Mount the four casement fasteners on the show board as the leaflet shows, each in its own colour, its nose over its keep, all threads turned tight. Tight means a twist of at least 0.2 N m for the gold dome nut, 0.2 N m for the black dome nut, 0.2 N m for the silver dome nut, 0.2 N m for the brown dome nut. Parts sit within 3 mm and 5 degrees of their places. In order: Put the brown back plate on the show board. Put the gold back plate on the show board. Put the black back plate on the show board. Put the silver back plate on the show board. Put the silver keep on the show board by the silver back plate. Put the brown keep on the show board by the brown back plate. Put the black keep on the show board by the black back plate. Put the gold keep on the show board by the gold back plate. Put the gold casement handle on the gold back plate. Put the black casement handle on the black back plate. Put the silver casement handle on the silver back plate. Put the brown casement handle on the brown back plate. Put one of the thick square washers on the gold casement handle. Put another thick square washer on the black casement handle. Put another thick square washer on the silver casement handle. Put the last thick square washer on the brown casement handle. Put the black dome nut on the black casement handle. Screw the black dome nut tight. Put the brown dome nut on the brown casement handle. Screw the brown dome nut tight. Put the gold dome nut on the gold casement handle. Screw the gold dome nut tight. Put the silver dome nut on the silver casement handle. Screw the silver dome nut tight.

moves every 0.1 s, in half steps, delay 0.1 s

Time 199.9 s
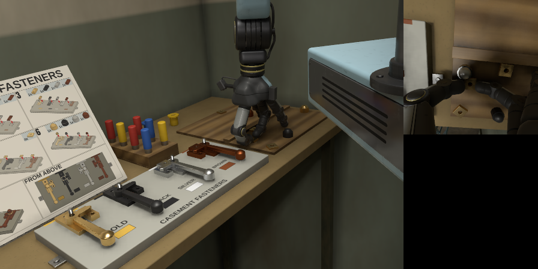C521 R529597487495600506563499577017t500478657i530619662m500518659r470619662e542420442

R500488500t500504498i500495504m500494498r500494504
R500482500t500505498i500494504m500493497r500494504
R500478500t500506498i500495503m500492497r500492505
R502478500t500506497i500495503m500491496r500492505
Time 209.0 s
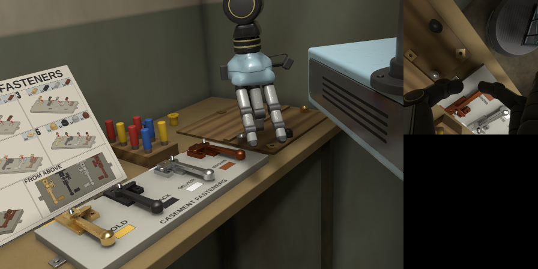C521 R532581467501600498513498401026t500474658i530625657m500524661r470624657e580409448

R550538533502486502500e524526530
R527538520502490500500
R511532509500494500500
R502518502500496500500
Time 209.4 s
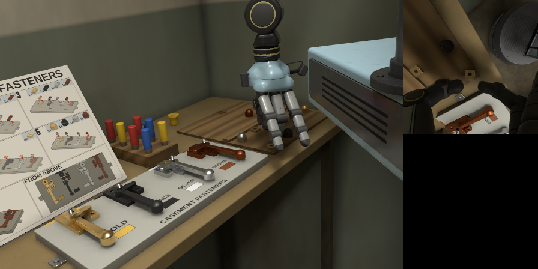C521 R538588472500600498521498402026t500474658i530625657m500524661r470624657e583414454

R502506500
hold
hold
hold
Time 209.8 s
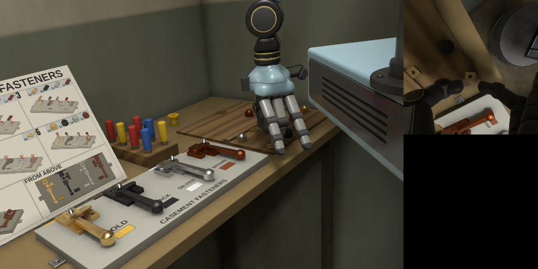C521 R539589472500600499522499402026t500474658i530625657m500524661r470624657e582414454

R502514500
R502526500500498500500
R500534500
R500530500
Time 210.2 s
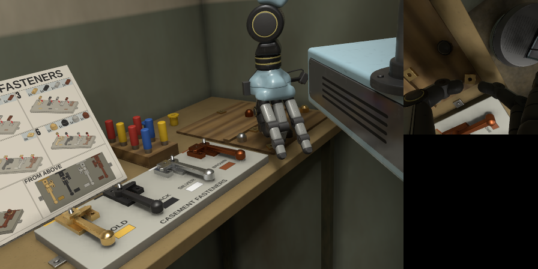C521 R539593472500600498522498403026t500474658i530625657m500524661r470624657e580417456

R500522498
R500516500
hold
hold
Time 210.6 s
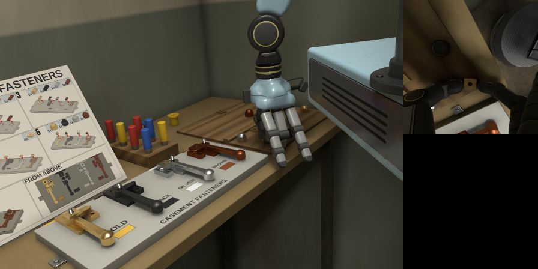C521 R539597472500600498522498403026t500474658i530625657m500524661r470624657e577420458

hold
Rt500504500m500496500
Rt500505500m500494500
Rt500505500
Rt500504500m500494499
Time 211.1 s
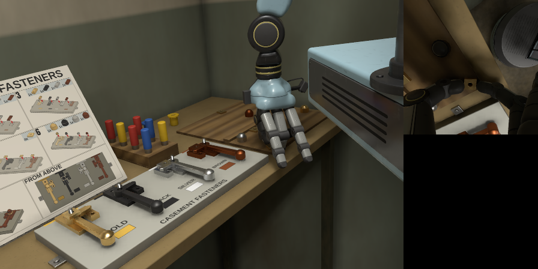C521 R539597472500600499522499403019t500478658i530625657m500520661r470624657e577420458

Rt500499499m500497498
Rt500501498i500498502m500494497r500496503
R500500500i500495504r500493506
R500498500t500503498i500494505r500492506
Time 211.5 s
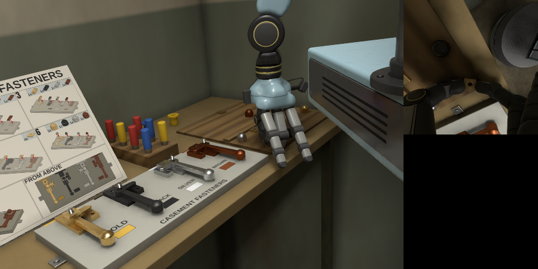C521 R539597472500600499522499403017t500477658i530622659m500517660r470621660e577420458

R500496500i500495504r500493505
R500494500t500504499i500493505m500494498r500492506
R500490500t500504498i500492506r500494505
R500482500t500505498i500492506m500492497r500493505
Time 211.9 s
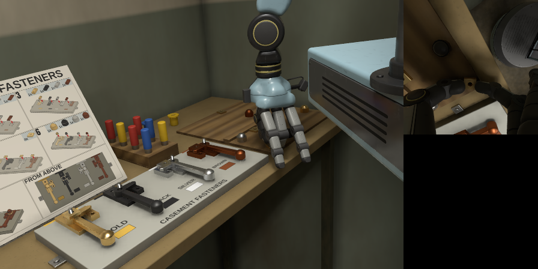C521 R539596472500600499522499403016t500478658i530614666m500517660r470612667e578419457

R500478500t500506498i500492505m500491496r500493504
R500476500
R500480500t500507497i500494503m500490495r500493504
R502486500i500493504r500492504
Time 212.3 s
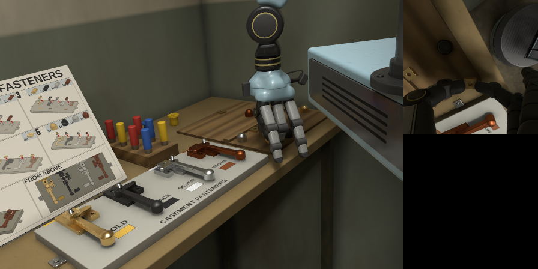C521 R539591472500600499522499403016t500478658i530605671m500517661r470604672e581416455

R500492498i500492504r500492504
Ri500493504r500494503
hold
Ri500496502r500498501
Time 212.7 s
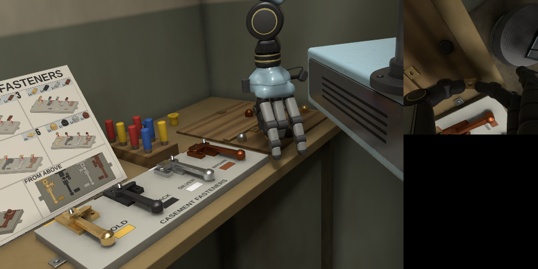C521 R539590472500600499522499403016t500478658i530597676m500517661r470596676e582415455

hold
hold
R490478495500494500500
R475460486500490500500
R448454469500486498500
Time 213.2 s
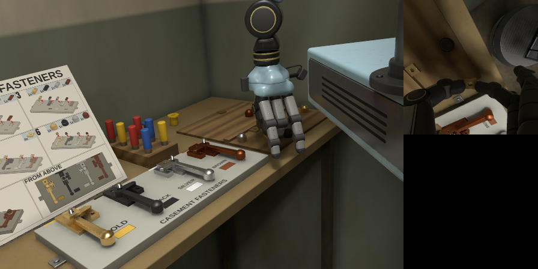C521 R537586471500600499526499403016t500478658i530595676m500517661r470595676e583413453

R419466451500482500500
R394478439500478500500
R382488433500476500500
R376496428500474500500
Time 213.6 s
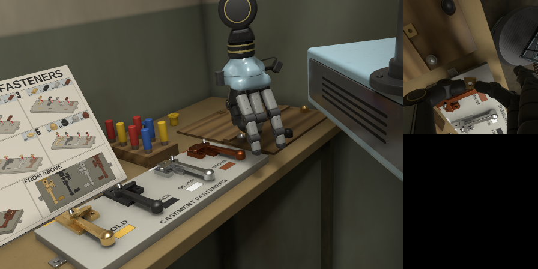C521 R517581459501600499539499408016t500478658i530595676m500517661r470595676e572411449

R374500426500474500500
R376500426500474500500
R376498426500474502500
R376500426500474502500
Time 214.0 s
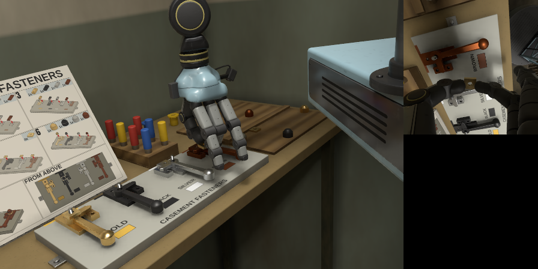C521 R492581444501600499556499417016t500478658i530595676m500517661r470595676e555415446

R376500428500474502500
R382500431500476502500
R390500437500478502500
R407502446500482502500
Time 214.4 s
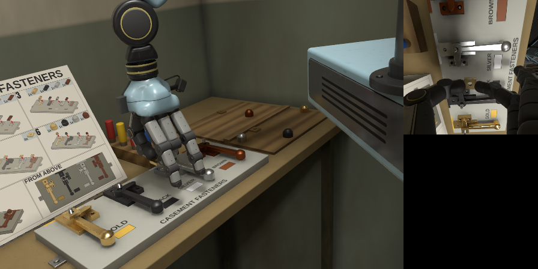C521 R468581430501600499569499428016t500478658i530595676m500517661r470595676e539423443

R423504455500484502500
R444506467500488502500
R461508478500492502500
R481508489500496500500
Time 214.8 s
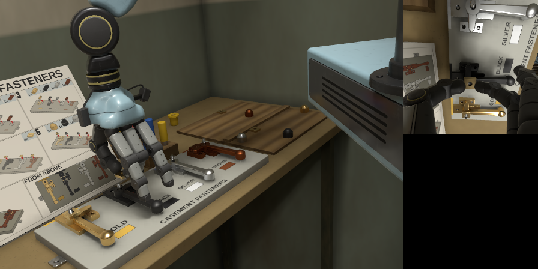C521 R455583423501600499576499435016t500478658i530595676m500517661r470595676e531428441

R492504496
hold
R502500500500500502500
hold
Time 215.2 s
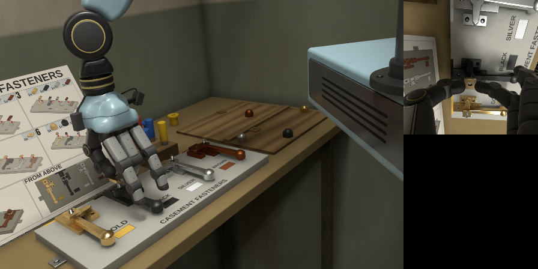C521 R454583422501600499576499435016t500478658i530595676m500517661r470595676e529429441

hold
hold
R502502500
R502506500
R502510500
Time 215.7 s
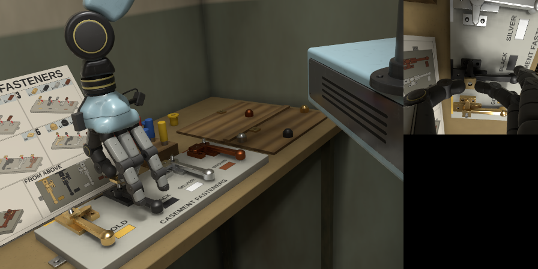C521 R454584422500600499576499435016t500478658i530595676m500517661r470595676e529429441

R500512500
R500512500
R500512500
R500512500
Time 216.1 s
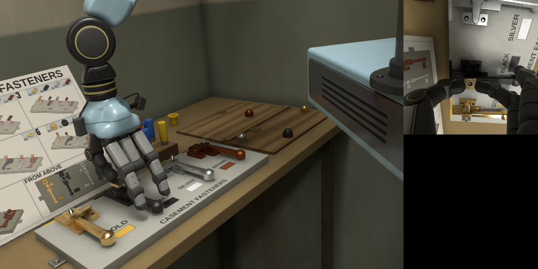C521 R454586422501600499576499435016t500478658i530595676m500517661r470595676e528431441

R500510500
R500510500
hold
hold
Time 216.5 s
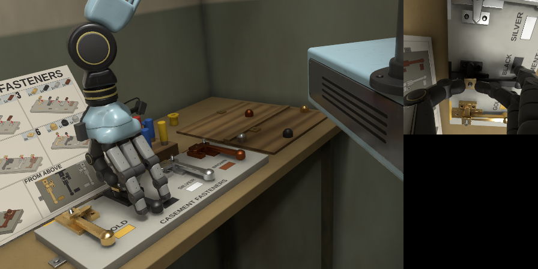C521 R454588422500600499576499435016t500478658i530595676m500517661r470595676e527432441

R502500500
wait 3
Rt500505498m500494498
Rt500501500m500499500
Rt500499500m500501500
hold
Rt500498500m500502500
Rt500498500m500502500
Ri500509496m500503500r500508496
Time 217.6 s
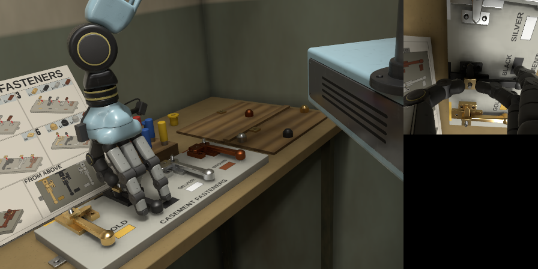C521 R454589422500600499576499435019t500476659i530595676m500519661r470595676e527432441

Ri500517491r500517491
R500492500500502500500i500521487m500502500r500517490
R502474500t500498500i500518487m500503500r500516489
R511462511500508500500r500513490
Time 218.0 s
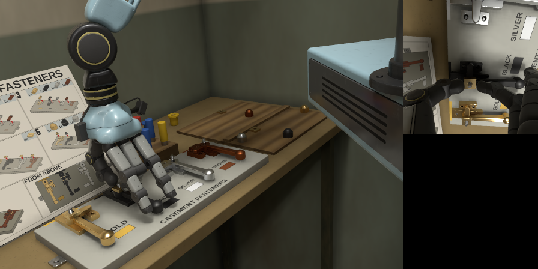C521 R454587422501600499575499434023t500476658i530616664m500522661r470613666e528431441

R532466534500520500500i500508493r500510492
R556480560500534500500r500506495
R577490581500544500500i500503497r500503497
R591496592500550498500r500502498
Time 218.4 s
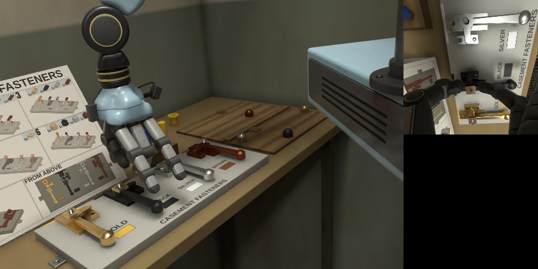C521 R464582433500600499560499420026t500474658i530623658m500524661r470623658e537424443

R594500598500554498500
R594504600500554500500m500500499
R594502598500554500500
R596502598500554500500
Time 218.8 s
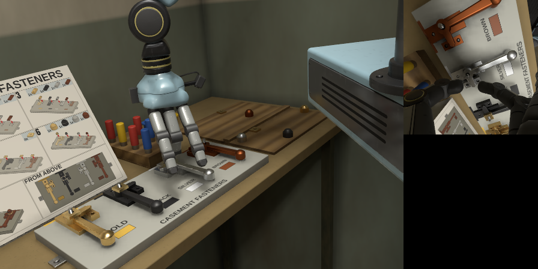C521 R483582453500600499526499403026t500474658i530624657m500523660r470624657e550419447

R594502598500554500500e557488518
R594504598500554500500e555492519
R594504598500554498500e555496519
R594502600500554498500e557500522
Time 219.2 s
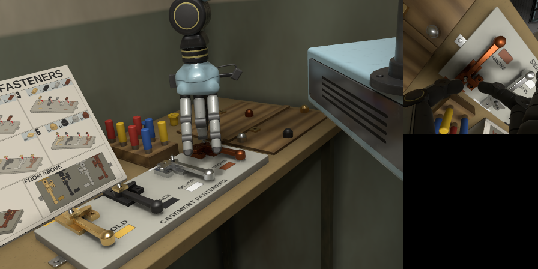C521 R502583473500600499487499401026t500474658i530624657m500523660r470624657e563417451

R594502598500552500500e557502522
R594504596500552500500
R587506587500548500500
R575510579500544500500
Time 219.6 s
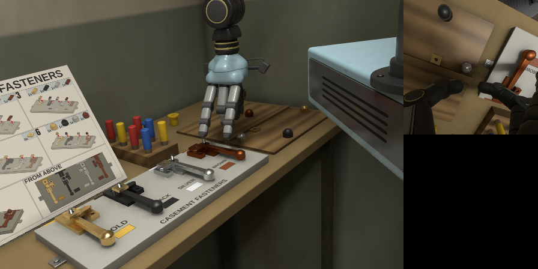C521 R521583492499600498452498412026t500474658i530624657m500523660r470624657e574418456

R564514566500538500500
R551518551502530500500
R532522534502522498500
R519520519502514498500
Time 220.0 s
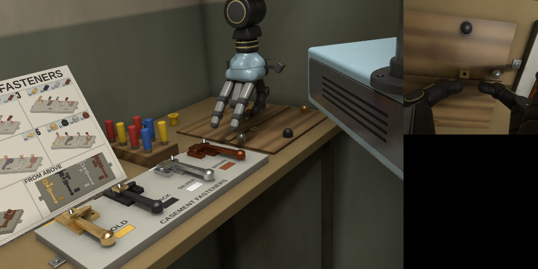C521 R532587503499600499434498425026t500474658i530624657m500523660r470624657e579422460

R507514508
R502504502500502500500
R500500500
R500500500
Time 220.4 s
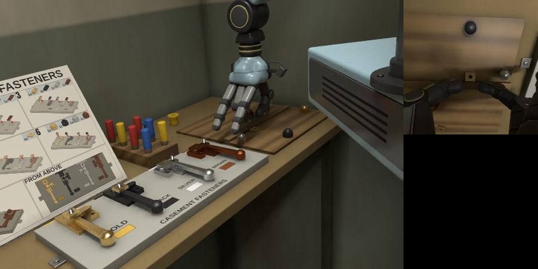C521 R533589504499600499431498428026t500474658i530624657m500523660r470624657e579423461

hold
hold
R500514500
R500528500500498500500
R500536500
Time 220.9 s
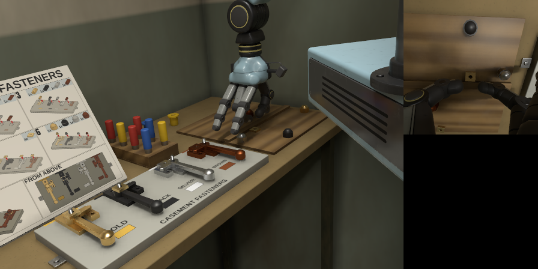C521 R533591504499600499431499427026t500474658i530624657m500523660r470624657e578425462

R500532500
R500522498
R500516498
hold
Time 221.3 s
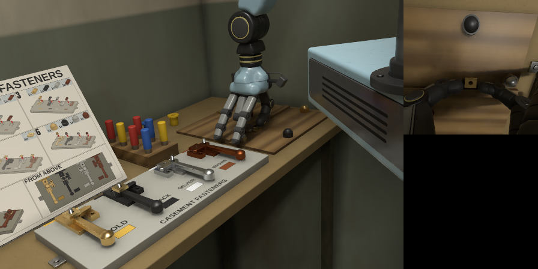C521 R533596504499600499432498427026t500474658i530624657m500523660r470624657e576429464

hold
hold
Rt500504499m500497500
Rt500505499m500495500
Rt500505500
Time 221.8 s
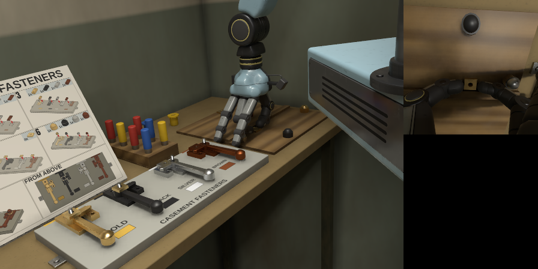C521 R533597504499600499432499427021t500477658i530624657m500521660r470624657e576429464

Rm500495500
Rt500498500m500499500
Rt500500499i500498502m500496498r500498502
R500500500t500501498i500496504m500495497r500495504
R500498500t500503499i500495505m500495498r500494505
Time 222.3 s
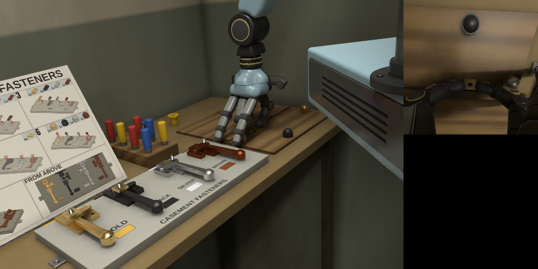C521 R533597504499600499432499427017t500477657i530623658m500518659r470622659e576429464

R500496500t500503499i500492506r500493505
R500494500r500494505
R500488500t500504498i500495504m500495498r500494504
R500482500t500505498i500492505m500494498r500494504
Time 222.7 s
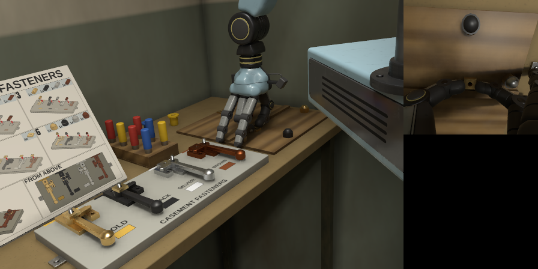C521 R533596504499600499432499427016t500478658i530615665m500518660r470615665e577428464

R500478500i500492505m500493497r500493505
R500476500t500506497i500492505m500492496r500494504
R500480500t500506497i500492505m500490495r500493504
R500486500i500492505r500492505
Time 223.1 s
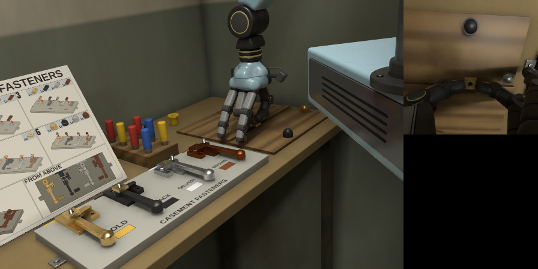C521 R532591504499600499432499427016t500478658i530605671m500518660r470607670e578425462

R500492500i500492504r500492504
Rr500493504
Ri500496502r500493503
hold
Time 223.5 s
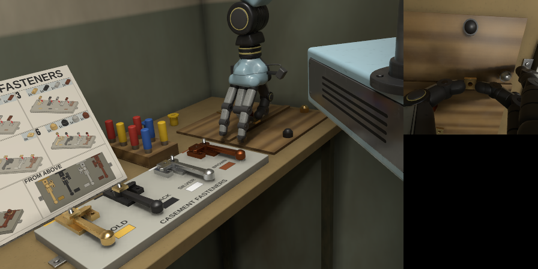C521 R532590504499600499432499427016t500478658i530597675m500518660r470598675e578424462

Ri500497501
hold
R500496498
R495480492
R483464483
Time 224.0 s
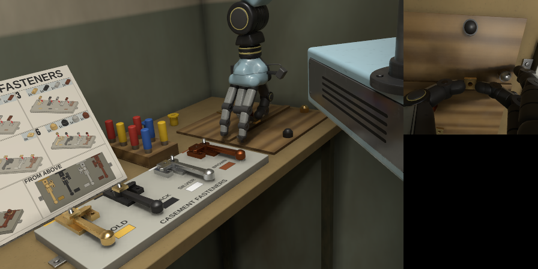C521 R532589504499600499432499427016t500478658i530594676m500518660r470595676e579423461

R462456462
R440464440500498502500
R421476421
R411486410500498500500
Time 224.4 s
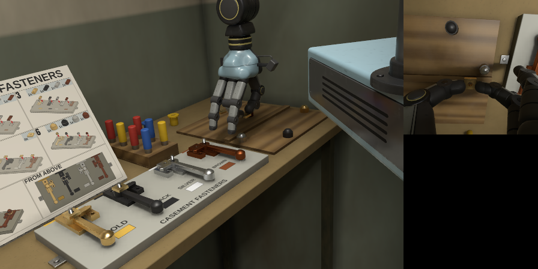C521 R521582493498600499432498426016t500478658i530594676m500518660r470595676e573416454

R406494406498498500500
R404498404
R406500404498498500500
R406500404
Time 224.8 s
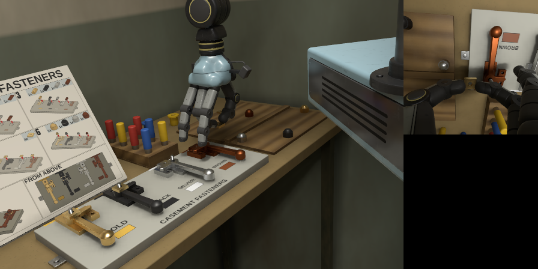C521 R502581474499600498433498426016t500478658i530594676m500518660r470595676e557414446

R409500410500496502500
R419502419
R434502432
R443504442498500500500
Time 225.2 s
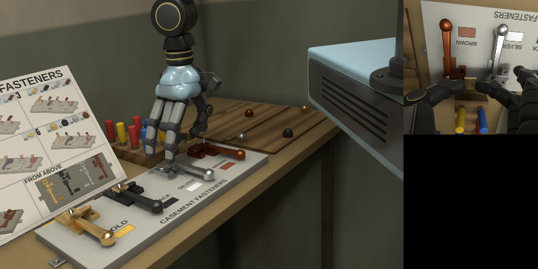C521 R485582457498600499434498424016t500478658i530594676m500518660r470595676e544414438

R459506457
R472508470
R487506485
R494504494500498502500
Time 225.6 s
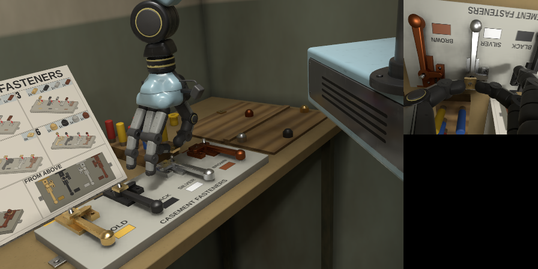C521 R479583450499600498434498425016t500478658i530594676m500518660r470595676e538415435

hold
hold
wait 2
R500502500
R500506500500502500500
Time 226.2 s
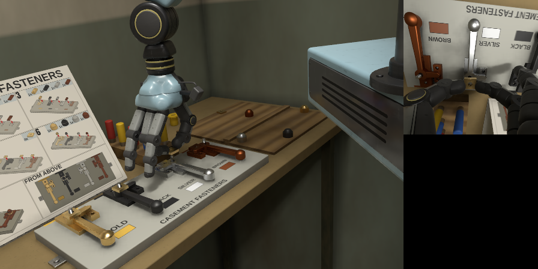C521 R479583450498600498435497424016t500478658i530594676m500518660r470595676e538416435

R500510500
R500512500
R502512500
R502512500
